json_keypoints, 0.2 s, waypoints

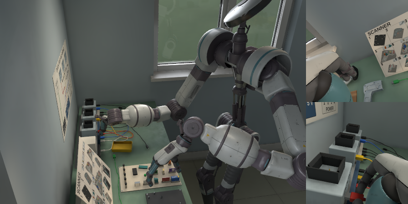R 664 -457 834, 36 -19 -91, -42 -91 3, 2, tips 24 41 133, 27 72 136, 9 56 79. L 604 273 1053, 0 0 -100, -100 0 0, 119, tips 21 14 152, 30 -130 154, 6 -130 154. Base. Camera 1069 1058 1911, -40 -78 -49, -89 46 1
{"right": {"points": [621.5, -434.2, 943.2, 669.0, -447.1, 833.2, 659.7, -467.4, 833.8], "thumb": [24.0, 41.3, 133.1], "index": [27.1, 72.3, 135.8], "middle": [9.0, 56.0, 78.6]}, "left": {"points": [604.1, 273.1, 1172.6, 534.6, 273.1, 1052.6, 673.6, 273.1, 1052.6], "thumb": [21.4, 13.5, 151.9], "index": [29.9, -129.6, 153.6], "middle": [5.8, -130.1, 154.5]}, "base": [0.0, 0.0, 0.000]}

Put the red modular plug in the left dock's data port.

{"right": {"points": [625.8, -435.1, 944.2, 672.9, -449.0, 834.3, 664.6, -467.2, 834.8], "thumb": [25.0, 49.3, 130.1], "index": [28.2, 63.2, 130.7], "middle": [9.1, 56.0, 78.8]}, "left": {"points": [604.2, 273.3, 1172.3, 534.7, 273.3, 1052.3, 673.7, 273.3, 1052.3], "thumb": [21.3, 13.5, 151.9]}}
